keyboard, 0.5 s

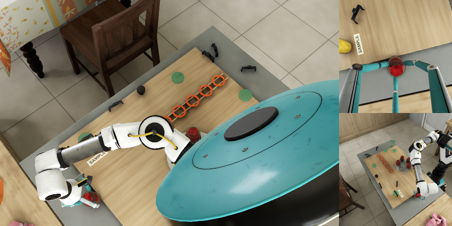R -307 1387 404, 18 97 16, -4 17 -99, 51, tips 0 -30 198, 29 18 199, -28 16 199. Base. Camera 1461, 0 88 48, 100 0 0

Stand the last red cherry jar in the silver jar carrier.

> d59 r39 w37 k2 q9 j2 x15 index 0 -1 -1
